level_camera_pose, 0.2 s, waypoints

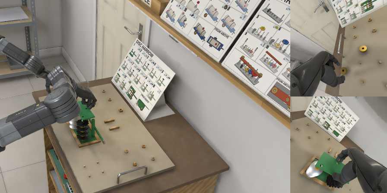R -193 986 1314, 1 100 0, 88 -1 47, 42, tips 14 20 124, 24 75 125, 6 78 125, -10 42 56, -22 42 51. L -390 1097 1595, 0 100 0, -53 0 -85, 23, tips 15 -20 124, 15 -73 126, 6 -43 74, -10 -40 67, -21 -39 60. Base. Camera 1157, 5 56 82, 100 -9 0
R452746578501600500588499547042t500500500i500500500m500500500r500500500l500500500 L402774649500600500447500415023t500500500i500500500m500500500r500500500l500500500 B500500500

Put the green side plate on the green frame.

R453745577501600500588499547027t502515497i500493499m499492498l501499501 Ll501500499
